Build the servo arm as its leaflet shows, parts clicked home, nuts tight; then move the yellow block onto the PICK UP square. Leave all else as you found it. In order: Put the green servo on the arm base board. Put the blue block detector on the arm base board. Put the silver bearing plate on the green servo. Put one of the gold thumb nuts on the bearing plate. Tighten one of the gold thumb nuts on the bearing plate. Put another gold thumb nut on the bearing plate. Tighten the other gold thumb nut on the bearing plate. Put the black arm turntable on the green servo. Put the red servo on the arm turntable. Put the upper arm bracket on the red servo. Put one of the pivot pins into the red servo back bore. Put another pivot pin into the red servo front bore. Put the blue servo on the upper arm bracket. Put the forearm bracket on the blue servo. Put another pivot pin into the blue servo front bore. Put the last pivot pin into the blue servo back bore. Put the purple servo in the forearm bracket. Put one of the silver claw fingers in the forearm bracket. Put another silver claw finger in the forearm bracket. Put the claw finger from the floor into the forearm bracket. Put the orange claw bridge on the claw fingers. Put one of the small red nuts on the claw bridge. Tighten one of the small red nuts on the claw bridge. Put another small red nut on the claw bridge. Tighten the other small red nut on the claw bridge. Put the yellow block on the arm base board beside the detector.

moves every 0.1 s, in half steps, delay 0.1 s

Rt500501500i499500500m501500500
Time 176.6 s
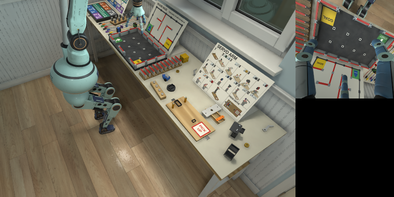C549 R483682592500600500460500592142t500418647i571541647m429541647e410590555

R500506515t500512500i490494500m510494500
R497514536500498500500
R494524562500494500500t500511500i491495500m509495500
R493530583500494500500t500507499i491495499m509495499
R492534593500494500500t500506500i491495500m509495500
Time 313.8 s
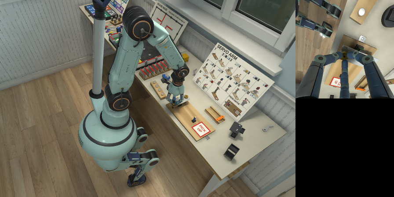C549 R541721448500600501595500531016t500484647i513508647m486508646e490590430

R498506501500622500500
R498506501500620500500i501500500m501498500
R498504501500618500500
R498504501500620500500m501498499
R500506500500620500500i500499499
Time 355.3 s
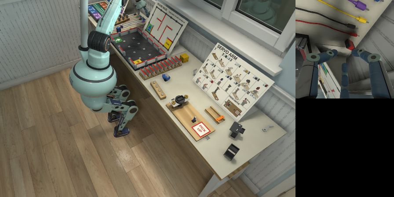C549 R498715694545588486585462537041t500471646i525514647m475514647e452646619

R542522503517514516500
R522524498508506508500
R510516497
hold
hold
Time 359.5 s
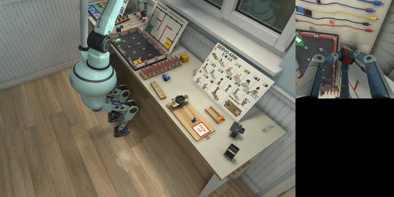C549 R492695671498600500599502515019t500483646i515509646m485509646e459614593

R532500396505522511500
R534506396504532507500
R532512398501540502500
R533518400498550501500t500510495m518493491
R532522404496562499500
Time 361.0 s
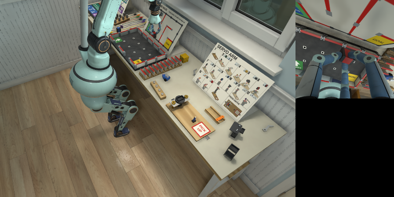C549 R514706612501600500536500407019t500483645i515509646m485509646e459597561

hold
hold
B500498500
B500494500
B500490500
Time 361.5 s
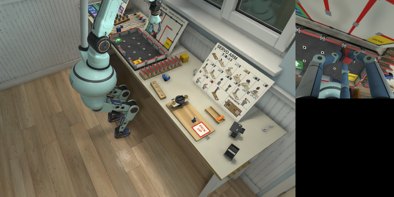C549 R514706612501600500536500407019t500483646i515509646m485510646e459597561

B500487500
B500484500
B501480500
B501476500
Rt500509496i480493490m519493491 B501473500
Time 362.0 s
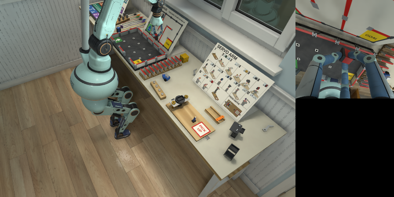C549 R518706604501600500536500407019t500483646i515509646m485510646e462597554

B500471500
B500469500
B501466500
B501465501
B501464501
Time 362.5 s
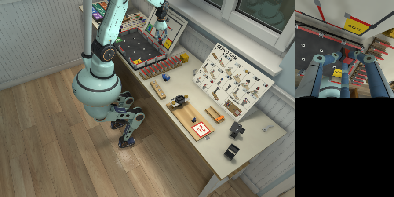C549 R525706588501600500536500407019t500484646i515510646m485510646e470597540

B501462500
B501461500
B501462500
B500463500
B500462500
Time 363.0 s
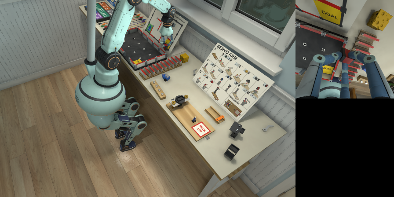C549 R534706570501600500536500407019t500484646i515510646m485510646e479597521

B501463500
B501465500
B501467500
B501469500
B500472501
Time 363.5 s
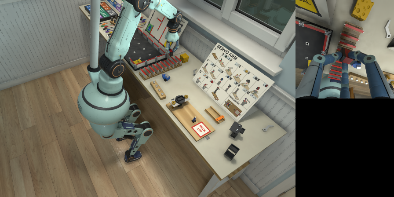C549 R542706554501600500536500407019t500484646i515510646m485510646e487597503

B500474501
Rt500508497i480492489m520493490 B501477500
B501480500
B500484500
B500487500
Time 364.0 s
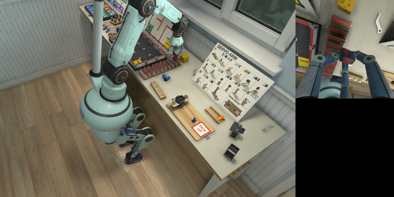C549 R548706541501600500536500407019t500484646i515510646m485510646e493597491

B500491500
B500495500
hold
hold
hold
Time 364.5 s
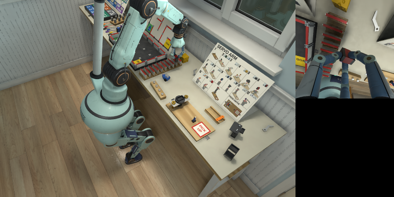C549 R549706538501600500536500407019t500484646i515510646m485510646e495597487

hold
R501500475501512502500
R502500446499526504500
R503500418499540504500
R504502401500548506500
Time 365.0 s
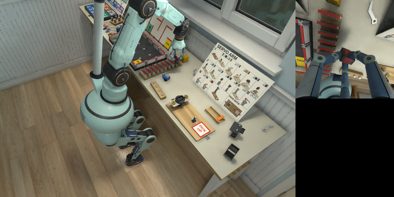C549 R550706532499600500527500404019t500484646i515510646m485510646e494596485

R505502395498552507500
R504502393496552507500
R504502393496552507500
R504500391494552508500
R504500391494552508500t500507497i480493489m519494490
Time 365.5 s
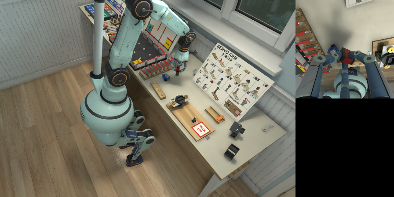C549 R551707501492600501474499403019t500484646i515510646m485510646e490593476

R504502391492554508500
R506502391492552508500
R506502391489552507500
R507502395489552507500
R504502401489548507500
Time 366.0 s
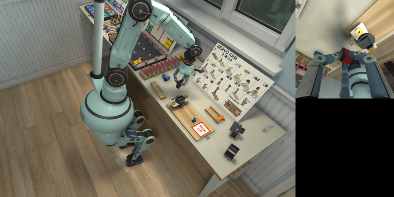C549 R552707474486599501435491424019t500484646i515510646m485510646e491592471

R503504420491538506500
R503506443493526504500
R502512470495512503500
R501516489496504501500
R501512498
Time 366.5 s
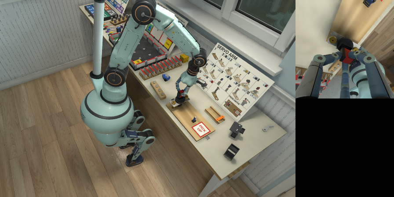C549 R553709455481598500416484449019t500484646i515510646m485510646e496594467

hold
hold
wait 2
R502504501502502499500
R504508501502506499500
R504506499
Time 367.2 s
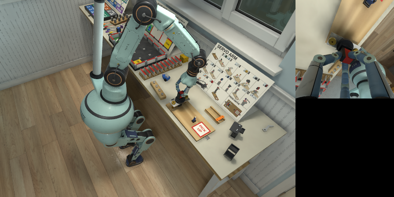C549 R553711455482598500415484449019t500484646i515510646m485510646e497595467

R502502499
R500506500
R500512500
R500516500t500506497i479494489
R498516501
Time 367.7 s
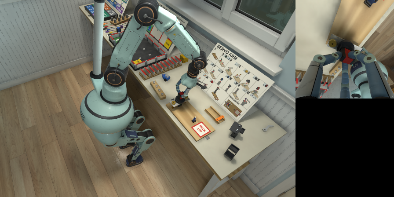C549 R554713455482598501414484451019t500484646i515510646m485510646e499595467

R498514501
R500512500
R500510500
hold
R499500502
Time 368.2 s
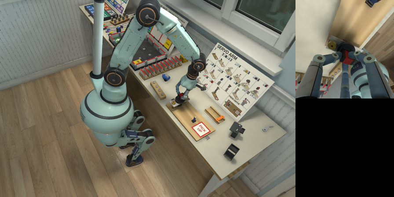C549 R554715455482598501414484451019t500484646i515510646m485511646e501596467

R499494502
hold
Rt500505498m521493489
R500496500
hold
Rm520494490
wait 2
Rt500503499i489497495m510497495
Rt500499500i499500500m501500500
Rt500498500i502501500m498501500
Rt500496500i503502500m497502500
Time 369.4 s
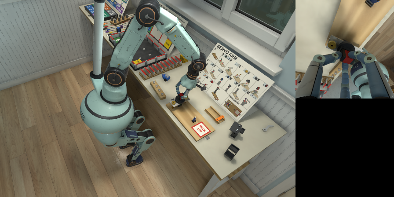C549 R554715455482598501414484451021t500483646i516511647m484511647e500596467

Rt500492500i506504499m493504499
Rt500492500i507504499
Ri505502500m495501500
Ri502500500
hold
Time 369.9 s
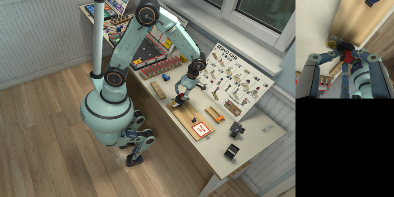C549 R554714455482598501414484451037t500474646i523514646m477514646e500596467

hold
R500482500
R500462500
R503456495
R510462485t500494500i505503500m495503500
R523478463499502498500
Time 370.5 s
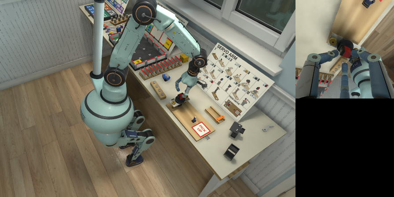C549 R554708455482598501414485451038t500474646i523514646m476514646e496594467

R536492441499504496500
R548500423498506494500
R554500415498506494500
R556500410498506494500
R557502412498506494500
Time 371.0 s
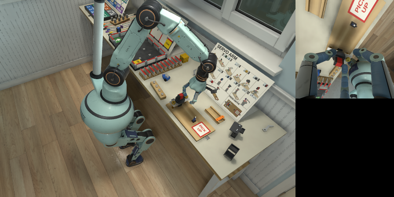C549 R565705438485599501412487454049t500468646i528517646m472516646e503597461

R557502412496506493500
R556502410496506493500
R556500410498506494500
R556500410498506494500
R556502410498506492500
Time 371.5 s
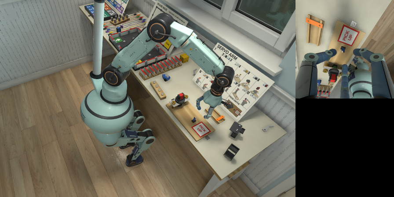C549 R580705414490600501409491460050t500468646i528517646m471516646e516607449

R555502411498506492500
R555502413496506493500
R557502412498506492500
R557500412498506492500
R555502413498506494500
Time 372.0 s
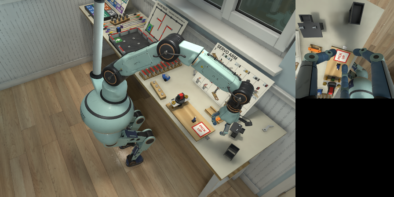C549 R596706390496600500406496465050t500468646i528517646m471516646e527622434

R548502425498506494500
R540504440498504494500
R526512464
R512522482
R505516495
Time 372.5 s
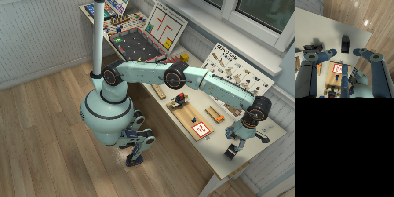C549 R607706372500600500405499469050t500468646i528517646m471516646e534646419

hold
hold
hold
hold
R500514500500504500500
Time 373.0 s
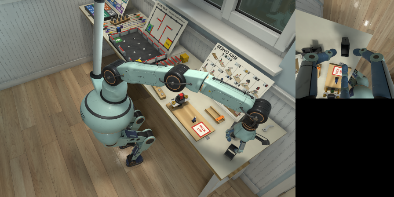C549 R608709371500600499405500469050t500468646i528517646m471516646e535648418

R498530501500508500500
R498538501500508500500
R500534500
R500528500
R500520500
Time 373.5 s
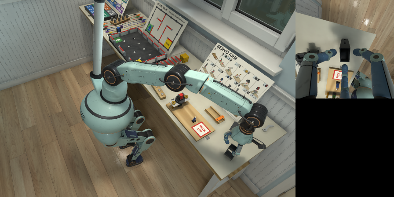C549 R608717371500600499403500474050t500468646i528517646m471516646e535648419

R500510500
hold
hold
R500500500t500511500i490494500m510494500
hold
Rt500511500i490494500m510494500
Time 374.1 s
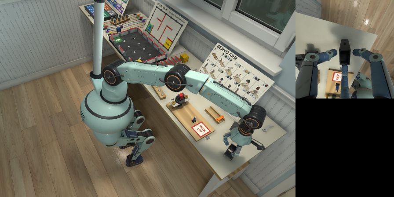C549 R608719371500600499403500474041t500472646i525515647m475514647e535648419

Rt500501500i497498499m503498499
Rt500505498i493496497m507496497
Rt500510495i487492493m513493493
Rt500513494i485491492m516491492
hold
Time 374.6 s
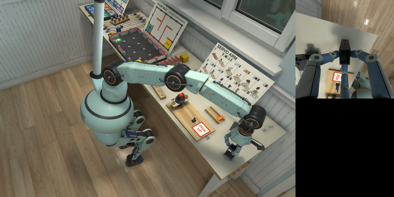C549 R608719371500600499403500474028t500478646i519511646m481511646e535648419

Rm513492493
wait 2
R500482500
R501462502
R499446502
R495438505500496500500
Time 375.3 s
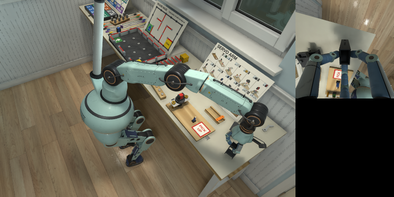C549 R608715371500600499403500474027t500479645i519511646m482510645e535647419

R487444520500488500500
R479456539500478500500
R469468560500464500500
R458478576500454500500
R453482585502448499500
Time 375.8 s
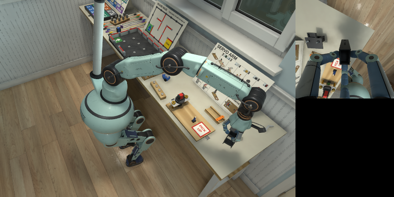C549 R602701381501600499411500453027t500479645i519511646m482510645e530631427

R453482585501448498500
R453484585500448500500
R453484585500448500500
R455484585500448500500
R457484578500452500500
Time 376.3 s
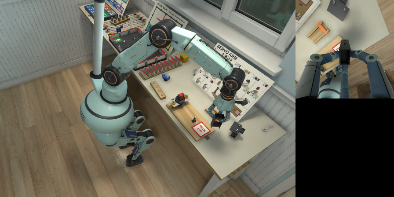C549 R589697405503600499445501417027t500479645i519511646m482510645e517609444

R465488563502462501500i487490493m513493494
R475492544502472501500
R487496522
R496498507500496500500
R500500500
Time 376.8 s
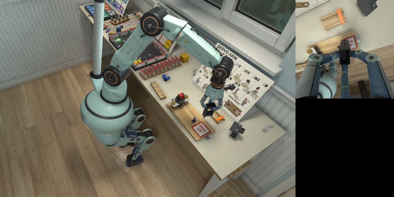C549 R582694417503600500469501405027t500478645i519511646m482510645e508600454

hold
hold
B498504500
B495511500
Rm512492494 B492518500
